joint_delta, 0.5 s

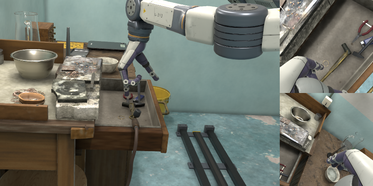R joints 84 58 -50 111 -110 99 -136, 537 -284 359, 0 0 -100, 100 0 0, 96, tips 15 -12 123, 21 106 124, 4 106 125, -13 107 122, -28 104 102. L joints 82 7 -85 60 79 -88 48, 593 -10 115, -56 4 -83, -83 6 56, 48, tips 49 -16 125, 16 -110 122, 5 -47 89, -11 -44 88, -29 -45 87. Torso joints 597. Base. Camera 554 906 442, 5 -93 -36, -99 -9 8

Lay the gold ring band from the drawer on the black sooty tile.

L501501498505495505491504t466513500i499516504m501503485r501504479l507506473 B500500500
